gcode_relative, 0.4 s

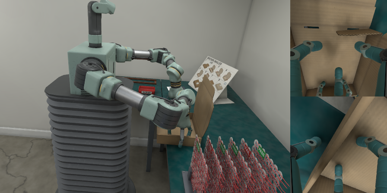R 480 -120 19, 0 -3 -100, 2 100 -3, 77, tips 0 -46 147, 40 23 146, -40 23 147. L 482 93 86, 17 2 -98, 83 54 15, 71, tips 0 43 145, 38 -22 146, -37 -21 146. Base. Camera 288 -1048 661, 0 91 -41, 100 3 7

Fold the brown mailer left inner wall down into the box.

T1 G91 G1 X0.0 Y0.0 Z0.0 A0.0 B0.0 C0.0 S75.1
T1 M100 (middle) 0.3 -0.7 -1.0
T2 G91 G1 X-53.3 Y24.4 Z-0.7 A-2.1 B4.1 C-2.1 S70.5
